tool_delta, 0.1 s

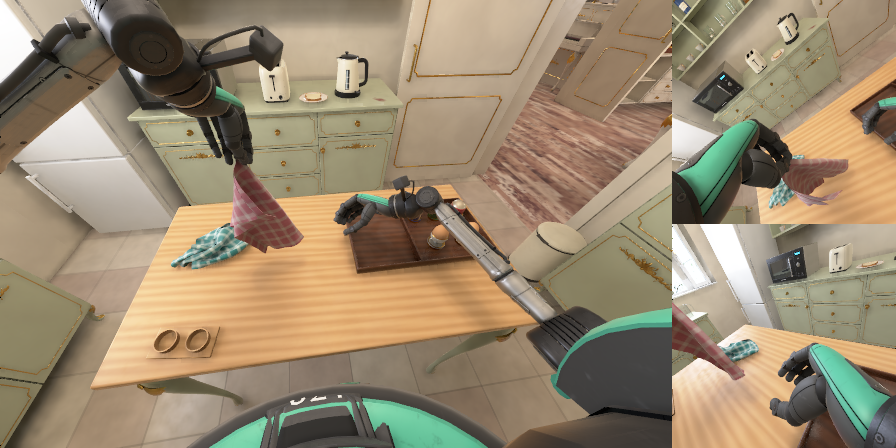R 21 443 405, -72 61 -34, -43 0 90, 34, tips 15 23 124, 21 71 126, 4 72 126, -13 72 122, -27 74 110. L -161 216 350, 1 100 -1, 12 -1 -99, 0, tips 15 -49 120, 21 -57 125, 4 -57 124, -13 -54 121, -28 -56 109. Base. Head -8 46. Camera 565, 0 74 68, 100 0 0

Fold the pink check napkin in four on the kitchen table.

R500500500500500500499t500500500i500500500m500500500r500500500l500500500 Lt502494497i499508497m500503499r500500500l500500500 B500500500
